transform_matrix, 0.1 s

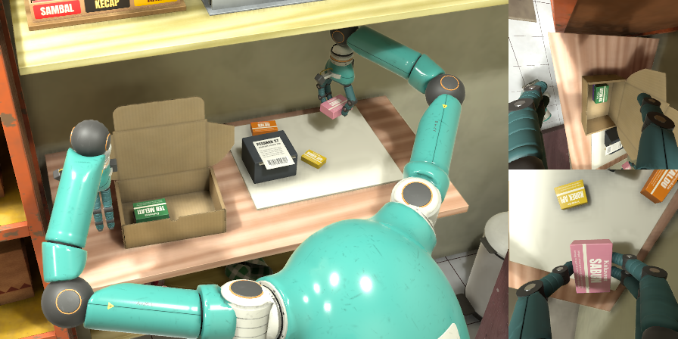R 540 -426 997, 1 -2 -100, 100 5 1, 46, tips 0 -33 145, 12 30 147, -12 30 147. L 505 305 1102, 33 -15 -93, 85 -37 37, 126, tips 0 75 145, 12 -74 147, -12 -74 147. Base. Camera -589 774 2194, 58 -47 -66, -61 -79 2
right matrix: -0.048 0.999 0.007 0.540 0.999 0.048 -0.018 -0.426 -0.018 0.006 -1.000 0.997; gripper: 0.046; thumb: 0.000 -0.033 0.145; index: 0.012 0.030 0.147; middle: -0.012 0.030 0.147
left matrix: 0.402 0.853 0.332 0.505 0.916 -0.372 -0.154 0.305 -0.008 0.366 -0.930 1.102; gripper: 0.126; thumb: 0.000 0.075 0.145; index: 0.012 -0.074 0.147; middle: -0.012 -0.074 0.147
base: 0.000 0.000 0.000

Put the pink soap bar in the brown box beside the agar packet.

right matrix: 0.013 1.000 0.005 0.526 1.000 -0.013 -0.009 -0.363 -0.009 0.005 -1.000 0.997; gripper: 0.032; thumb: 0.000 -0.024 0.144; index: 0.012 0.024 0.145; middle: -0.012 0.023 0.145
left matrix: 0.402 0.853 0.333 0.505 0.916 -0.371 -0.154 0.305 -0.008 0.367 -0.930 1.102
